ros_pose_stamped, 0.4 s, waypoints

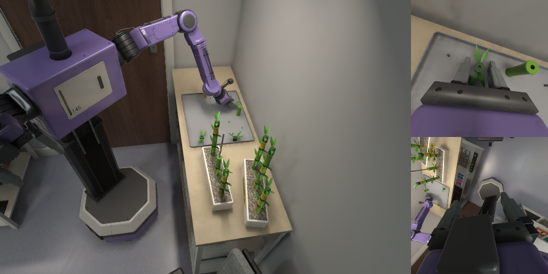R 401 -292 526, 14 26 -96, -17 -94 -28, 94. L 407 654 23, 41 57 -71, 81 -58 0, 40. Base. Camera 856 -340 1014, -33 54 -77, 81 59 6
right_pose: {position: {x: 0.4013, y: -0.2918, z: 0.5262}, orientation: {x: -0.984, y: 0.095, z: -0.058, w: 0.138}}
right_gripper: {position: 0.0940}
left_pose: {position: {x: 0.4065, y: 0.6541, z: 0.0230}, orientation: {x: -0.822, y: -0.422, z: -0.338, w: 0.175}}
left_gripper: {position: 0.0402}
base: {forward: 0.0000, left: 0.0000, turn_left: 0.000}

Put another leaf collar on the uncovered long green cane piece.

right_pose: {position: {x: 0.4014, y: -0.2920, z: 0.5261}, orientation: {x: -0.984, y: 0.095, z: -0.058, w: 0.138}}
left_pose: {position: {x: 0.4075, y: 0.6540, z: 0.0237}, orientation: {x: -0.823, y: -0.422, z: -0.339, w: 0.174}}
left_gripper: {position: 0.0162}
base: {forward: 0.0002, left: 0.0000, turn_left: 0.000}
